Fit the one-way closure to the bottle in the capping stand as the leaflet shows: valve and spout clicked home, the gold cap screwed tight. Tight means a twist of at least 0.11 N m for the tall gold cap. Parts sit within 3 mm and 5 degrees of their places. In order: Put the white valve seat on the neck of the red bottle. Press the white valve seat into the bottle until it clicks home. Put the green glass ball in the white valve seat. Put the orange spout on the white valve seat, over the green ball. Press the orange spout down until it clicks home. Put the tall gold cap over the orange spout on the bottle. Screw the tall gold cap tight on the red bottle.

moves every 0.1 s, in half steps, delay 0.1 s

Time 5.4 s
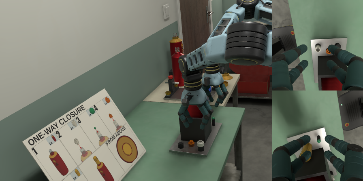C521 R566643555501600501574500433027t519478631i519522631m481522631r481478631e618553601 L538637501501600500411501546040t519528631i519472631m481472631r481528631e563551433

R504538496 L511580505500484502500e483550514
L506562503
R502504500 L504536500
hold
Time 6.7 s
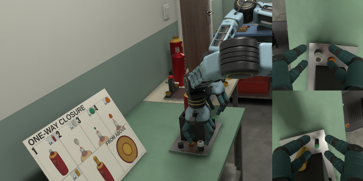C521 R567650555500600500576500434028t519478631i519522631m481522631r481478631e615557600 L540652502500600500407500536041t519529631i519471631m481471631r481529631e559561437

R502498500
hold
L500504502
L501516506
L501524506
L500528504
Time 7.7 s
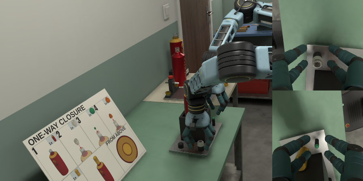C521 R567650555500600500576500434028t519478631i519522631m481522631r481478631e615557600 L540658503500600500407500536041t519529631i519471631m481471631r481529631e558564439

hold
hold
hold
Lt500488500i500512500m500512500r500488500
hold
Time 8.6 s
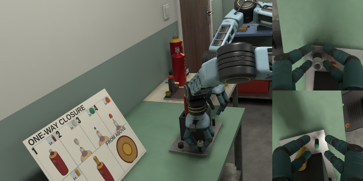C521 R567650555500600500576500434028t519478631i519522631m481522631r481478631e615557600 L540659503500600500407500536015t519516630i519485630m481482630r481518631e558565439

Lt500483491i500526484m500533482r500467481
Lt500508504i500487506m500501501r500499501
L502488498t500510505i500486506
L502470498
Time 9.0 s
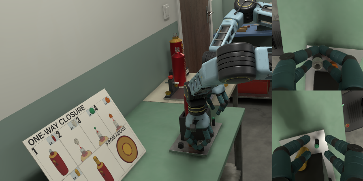C521 R567650555500600500576500434028t519478631i519522631m481522631r481478631e615557600 L540659503500600500407500536001t519511629i519493627m481482631r481518631e558565439

L502444502t500504501m500503500
L503422506r500496499
L503402510500502500500m500504499
L501384512500504498500t500499500i500500501r500495498
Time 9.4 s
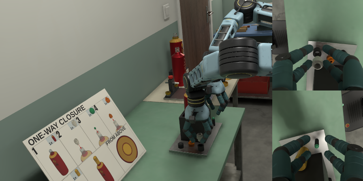C521 R567650555500600500576500434028t519478631i519522631m481522631r481478631e615557600 L539649503499600500407499536017t519517631i519484631m481482632r481518632e559561437

L501372514i500501500m500505498
L502368516500506498500i500501500r500495498e518448498
L502368522500506500500m500506498r500495498
L503370532500506500500r500494498
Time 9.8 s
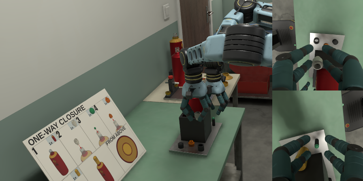C521 R567650555500600500576500434028t519478631i519522631m481522631r481478631e615557600 L539627506500600500408500539016t519516631i519484631m481482632r481518632e562553435

L505376548500506500500m500506498
L504388566m500507498
L506406584500504500500r500493498
L505430596500504500500
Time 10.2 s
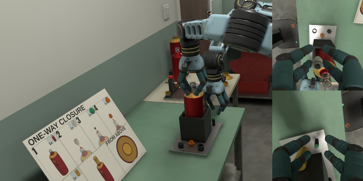C521 R567650555500600500576500435028t519478631i519522631m481522631r481478631e615557600 L539606514500600500409500542015t519516631i519484631m481482632r481518631e565545440

L506458590500504500500m500508498
L505486572r500492498
L504502544500502500500
Lm500508497
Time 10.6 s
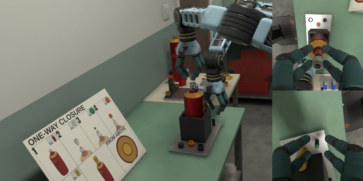C521 R567650555500600500576500434028t519478631i519522631m481522631r481478631e615557600 L540599529500600500410501543015t519516631i519484631m481482632r481518632e566544456

Lm500509497r500491497
L502500500
hold
Lm500509497r500490497
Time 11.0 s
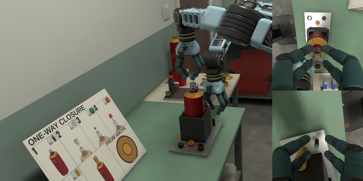C521 R567650555500600500576500435028t519478631i519522631m481522631r481478631e615557600 L540600531500600500410500544015t519516631i519484631m481483632r481518632e566544459

L504504498
L504512496m500510497
L503518494m500510496r500489496
L503520494
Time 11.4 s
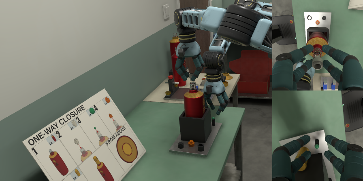C521 R567650555500600500576500434028t519478631i519522631m481522631r481478631e615557600 L540601531500600500410500544015t519516631i519484631m481483632r481518632e566545458

L502520496
L502520498m500511496r500489496
L502516498
Lr500489496
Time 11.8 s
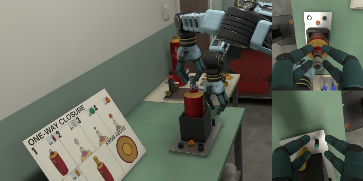C521 R567650555500600500576500434028t519478631i519522631m481522631r481478631e615557600 L540604530500600500410500544015t519516631i519484631m481483631r481517631e565546458

Lr500488496
hold
Lm500512497
Lr500487496
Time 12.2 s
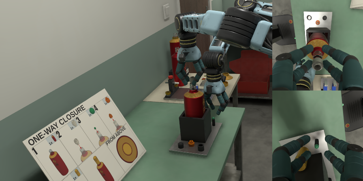C521 R567650555500600500576500434028t519478631i519522631m481522631r481478631e615557600 L540605530500600500410500544015t519516631i519484631m481483631r481517631e565546457

R500506500 Lt500508500i500492500m500503498r500496497
R498518502 Lm500502497r500497497
R498526502 Lm500501498r500498498
R500528502 Lm500500498r500499499
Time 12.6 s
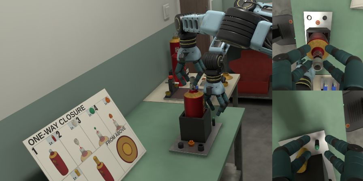C521 R567652555500600500576500435028t519478631i519522631m481522631r481478631e615557600 L540605530500600500410500544028t519523631i519478631m481482630r481518630e565546457

R502526500e494526503 Lm500500499r500500499
R502524500e494530505 Lm500499500r500501500
R502518498e494528503 L502490498m500498501r500502501
R502512500e496516500 L502474500r500503501
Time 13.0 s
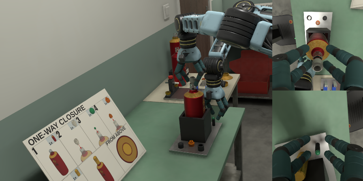C521 R566657555500600500576500435028t519478631i519522631m481522631r481478631e614561601 L540605530500600500410500544031t519524631i519476631m481481629r481519629e565546458

R502504498e498510500 L502462500m500497501r500503501
L502458500m500497501r500503501
L502466498m500497501r500503501
hold
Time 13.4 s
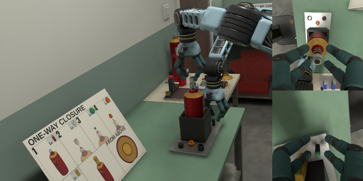C521 R566658555500600500576500434028t519478631i519522631m481522631r481478631e614563601 L540600530500600500410500544031t519524631i519476631m481478631r481522631e566545458

hold
hold
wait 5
Lt500495500i500505500m500505500r500495500
hold
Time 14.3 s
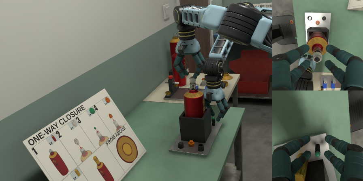C521 R566658555500600500576500434028t519478631i519522631m481522631r481478631e614563601 L540598530500600500410500544031t519524631i519476631m481477631r481524631e567544458

Lt500495500i500505500m500505500r500495500
Lt500495500i500505500m500505500r500495500
Lt500495500i500505500m500505500r500495500
Lt500495500i500505500m500505500r500495500
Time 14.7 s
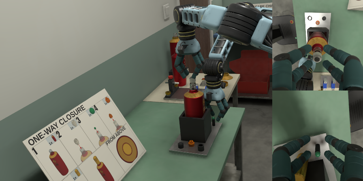C521 R566658555500600500576500434028t519478631i519522631m481522631r481478631e614563601 L540598530500600500410500544020t519518631i519482631m481482631r481518631e567544458

Lt500495500i500505500m500505500r500495500
Lt500495500i500505500m500505500r500495500
Lt500495500i500505500m500505500r500495500
Lt500495500i500505500m500505500r500495500
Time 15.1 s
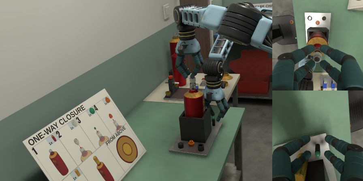C521 R566658555500600500576500434028t519478631i519522631m481522631r481478631e614563601 L540598530500600500410500544007t519511631i519488631m481488631r481512631e567544458

Lt500495500i500505500m500505500r500495500
Lt500496500i500505500m500505500r500495500
L504504498t500496498i500507497m500507497r500493497
L502512498t500484491i500525485m500524486r500476486
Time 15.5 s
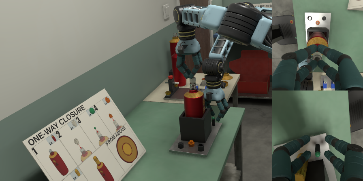C521 R566658555500600500576500434028t519478631i519522631m481522631r481478631e614563601 L540598530500600500410500544000t519506631i519492632m481493631r481507631e567544458

L502518498t500488494i500519490m500518491r500482491e498502502
L500522498t500495498i500508496m500507497r500493497
L500524500t500498499i500504498m500503498r500497498
L500530498t500498499
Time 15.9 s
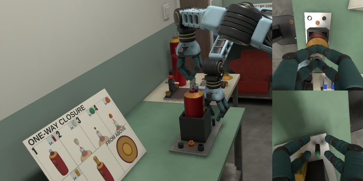C521 R566658555500600500576500434028t519478631i519522631m481522631r481478631e614563601 L540600530500600500410500544000t519505630i519494631m481495631r481505630e566544458

L500534500m500502499r500497499
L500538500t500498499r500498499
L500538500m500502500
Lm500502500
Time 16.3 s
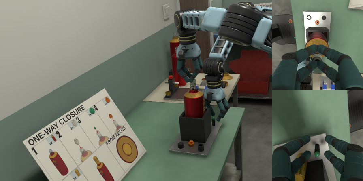C521 R567658555500600500576500434028t519478631i519522631m481522631r481478631e613563601 L540602530500600501410499544000t519506631i519493631m481494629r481505629e566545458

Li500504498m500501500r500499501
Lm500500501
Lm500500501r500500502
Lt500498499m500500501
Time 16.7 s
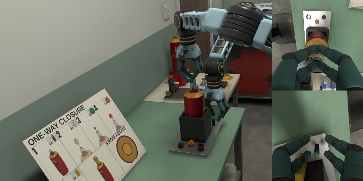C521 R567658555500600500576500435028t519478631i519522631m481522631r481478631e613563601 L540602530500600502410499544000t519506631i519493631m481494628r481505627e565545457

Rt500511500i500488500m500488500r500512500 L500520500t500500499i500502498m500498501r500503502
Rt500504499i500495499m500495499r500505499 L500496500t500506500i500495500m500491503r500510504
Rt500504500i500496500m500496500r500504500 L494476482t500513500i500488500m500483503r500518504
Rt500505500i500495500m500495500r500505500 L481458452t500514501i500486501m500481504r500520505
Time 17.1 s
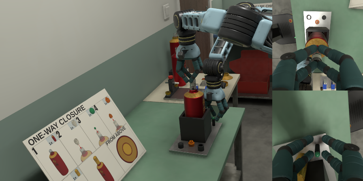C521 R566658555500600500576500434015t519484631i519516631m481516631r481484631e613563601 L539602530501600501410500544002t519509630i519491630m481492628r481509628e566545458

Rt500505499i500494498m500494498r500506498 L472466420i500490501r500512502
Rt500504500i500496500m500496500r500504500 L467500401t500504500m500494501r500505500
Rt500502499i500496499m500496499r500504499 L468550413i500499500m500499500r500501500
Rt500505498i500492497m500490496r500509496 L477594444t500499500m500502500r500499500
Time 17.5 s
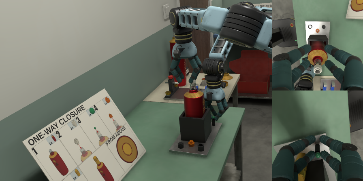C521 R567657555500600500576500434006t519489631i519511630m481513631r481487631e614563601 L535599517500600500410500544025t519521631i519479631m481476631r481524631e565544449

Rt500509496i500487494m500484493r500515493 L488622475r500498500e482540484
Rm500485493 L497634492m500502500r500498500
R502488502t500502499i500496498m500490496r500510496 L504636498m500502500r500498500
R502470500t500497501i500504501m500498499r500502499 L504636498
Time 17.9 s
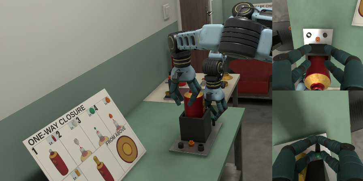C521 R566658555500600500576500434000t519493629i519505628m481511630r481489630e614563601 L532620512501600500410501544024t519520631i519480631m481478631r481522631e562550443

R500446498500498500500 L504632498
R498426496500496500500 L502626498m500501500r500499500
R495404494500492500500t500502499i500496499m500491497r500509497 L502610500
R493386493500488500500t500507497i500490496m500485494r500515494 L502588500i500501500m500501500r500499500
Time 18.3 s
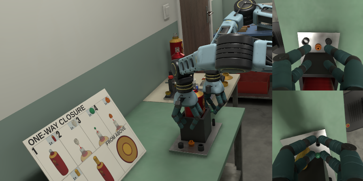C521 R566648555499600500576500436002t519491630i519509629m481512631r481488630e616560602 L532643512501600499410501544024t519520631i519480631m481479631r481521631e559560445

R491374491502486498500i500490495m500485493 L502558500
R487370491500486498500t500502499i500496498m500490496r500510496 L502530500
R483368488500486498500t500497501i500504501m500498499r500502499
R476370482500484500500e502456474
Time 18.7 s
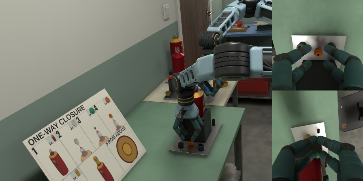C521 R564626554500600500581500442000t519493629i519505628m481511630r481489630e619552602 L532653512501600500410501544023t519520631i519481631m481480631r481520631e558566447

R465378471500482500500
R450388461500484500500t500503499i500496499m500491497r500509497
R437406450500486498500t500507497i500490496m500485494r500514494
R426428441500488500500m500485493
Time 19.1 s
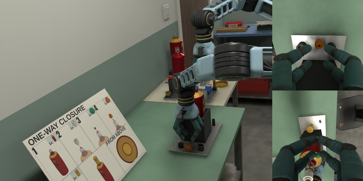C521 R557605549500600500587500450000t519492629i519507628m481512630r481489630e619545597 L532653512500600500410500544023t519520631i519481631m481480631r481520631e558566447

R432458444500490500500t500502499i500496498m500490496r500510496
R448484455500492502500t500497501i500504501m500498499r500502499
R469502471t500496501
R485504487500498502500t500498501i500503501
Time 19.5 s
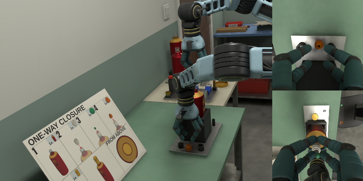C521 R546598540501600500590499455000t519491629i519507628m481512630r481488630e610544583 L532653512500600500410500544023t519520631i519481631m481480631r481520631e558566447

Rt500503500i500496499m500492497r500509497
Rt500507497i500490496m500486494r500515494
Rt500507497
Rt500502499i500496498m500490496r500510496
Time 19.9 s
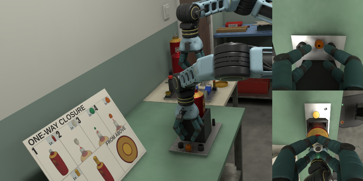C521 R544598539500600500590500456000t519493629i519505628m481511630r481489630e608545581 L532653512500600500410500544023t519520631i519481631m481480631r481520631e558566447

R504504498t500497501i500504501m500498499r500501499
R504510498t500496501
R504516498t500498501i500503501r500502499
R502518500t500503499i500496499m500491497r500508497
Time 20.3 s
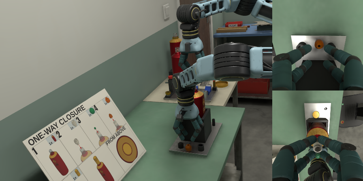C521 R544599539500600500590500456002t519490630i519508629m481512630r481488630e608545581 L532653512500600500410500544023t519520631i519481631m481480631r481520631e558566447

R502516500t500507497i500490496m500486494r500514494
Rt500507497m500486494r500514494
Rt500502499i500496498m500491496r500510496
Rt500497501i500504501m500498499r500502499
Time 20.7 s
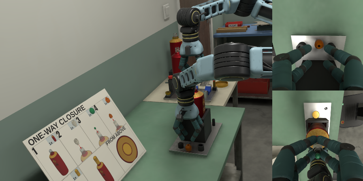C521 R544602538500600500590500456000t519493629i519505628m481511630r481489630e608546581 L532653512500600500410500544023t519520631i519481631m481480631r481520631e558566447

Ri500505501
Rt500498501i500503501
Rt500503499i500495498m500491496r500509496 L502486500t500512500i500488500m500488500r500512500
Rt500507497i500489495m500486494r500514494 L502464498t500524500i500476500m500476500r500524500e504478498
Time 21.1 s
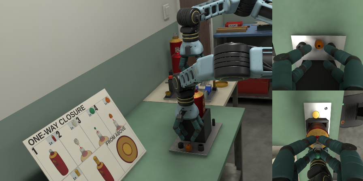C521 R544602538500600500590500456002t519490630i519509629m481512630r481488630e608546581 L532653512500600500410500544024t519520631i519480631m481480631r481520631e558566447

Rr500514494 L497460494500512500500
Rt500502499i500496498m500491496r500510496 L489480485500532500500
Rt500497502i500504502m500498500r500502500 L478506480500552500500
Ri500505502 L474518478500562500500
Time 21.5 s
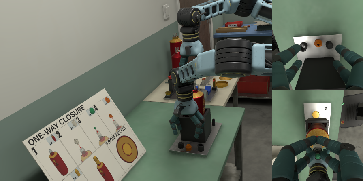C521 R544602538500600500590500456000t519492629i519505628m481511630r481489630e608546581 L531648511500600500416500554069t519543631i519458631m481458631r481542631e558563446

Rt500498501i500503502 L476510482500568500500
Rt500503499i500496499m500492497r500508497 L483490492500568500500i500499500
Rt500507496i500489495m500486493r500514493 L490480499500566502500
L494486505500562502500
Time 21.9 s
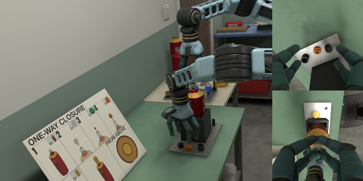C521 R544602538500600500590500456000t519492630i519507629m481511630r481489630e608546581 L526649508501600500444500583071t519544631i519457631m481456631r481544631e558566444

Rt500502499i500496498m500490496r500509496 L498506504500548502500
Rt500497502i500504502m500499500r500501500 L500530504500528500500
Ri500505502 L502536502
Rt500498501i500504501 L502524500
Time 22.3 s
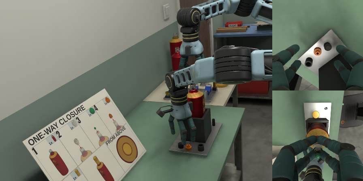C521 R544602538500600500590500456000t519491630i519507629m481511630r481489630e608546581 L526651509500600500467500595071t519544631i519457631m481456631r481544631e558568445

Rt500503499i500496498m500492497r500508497 L502508500
Rt500507497i500489495m500486494r500514494
Rt500507497
Rt500502498i500496498m500491496r500509496
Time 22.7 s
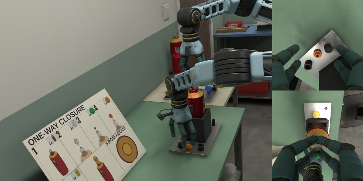C521 R544602538500600500590500456000t519493629i519506628m481511630r481489630e608546581 L525653509500600500468500595071t519544631i519457631m481456631r481544631e557569445

Rt500497500i500504501m500499499r500501499
Rt500496501i500505501
Rt500498501i500503501
Rt500503499i500496498m500492497r500508497 L502498502
Rt500508497i500489495m500487494r500514494
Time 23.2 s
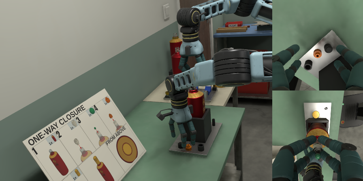C521 R544602538500600500590500456003t519490630i519509629m481511630r481489630e608546581 L525653509500600500467500595071t519544631i519457631m481456631r481544631e557569445

Rm500487494
Rt500503499i500496498m500491496r500509496
Rt500498501i500503502m500500501r500500501
Rt500497501i500504502
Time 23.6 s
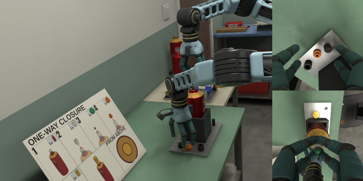C521 R544602538500600500590500456000t519493629i519505627m481509629r481492629e608546581 L525653509500600500467500595071t519544631i519457631m481456631r481544631e557569445

hold
Rt500497501i500504501m500502500r500498500 L502508500
Rt500489502i500512502m500511502r500489502 L502524500
Rt500481502i500520502m500520502r500480502 L502532500
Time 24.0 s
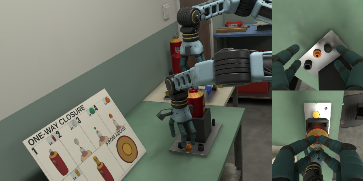C521 R544602538500600500590500456003t519490630i519509629m481509630r481491630e608546581 L525654509500600500467500595071t519544631i519457631m481456631r481544631e557570445

Rt500481500i500520501m500520501r500479501 L502532500
R504488504t500488500m500514500 L504528500
R507472509 L504526500
R515480529 L504520500
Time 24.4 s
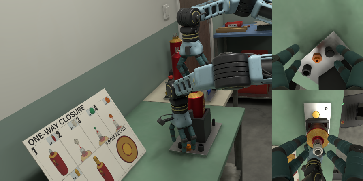C521 R544602539500600500590500456043t519470631i519529631m481529631r481471631e608546581 L525659509500600500468500595071t519544631i519457631m481456631r481544631e557573447

R526508558498500500500 L502512500
R531546575496500502500
R532572579
R526592562496500500500e521532556
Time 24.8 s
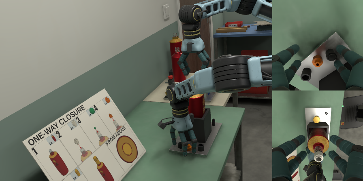C521 R547602546499600499590500456047t519469631i519532631m481531631r481468631e612546589 L526662509500600500467500595071t519544631i519457631m481456631r481544631e557574447

R518606539496500500500e510536537
R510614519
R505618508496500502500
R504612502 L502498498
